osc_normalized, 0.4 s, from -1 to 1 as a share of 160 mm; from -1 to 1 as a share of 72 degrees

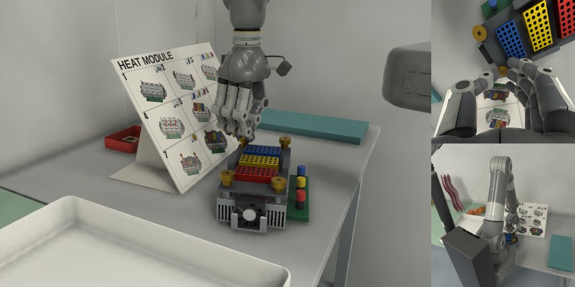R 450 134 113, 0 0 -100, -7 100 0, 14, tips 0 -20 175, 30 17 178, 0 18 178, -30 17 178. Base. Camera -67 699 361, 69 -64 -35, -68 -73 0

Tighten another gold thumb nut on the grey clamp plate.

[-0.002, -0.002, -0.018, 0.001, 0.000, 0.605, 0.81, 0.000, 0.000, 0.000, 0.000, 0.000, 0.000, 0.000, 0.000, 0.000, 0.000, 0.000, 0.000, 0.000, 0.000, 0.000]
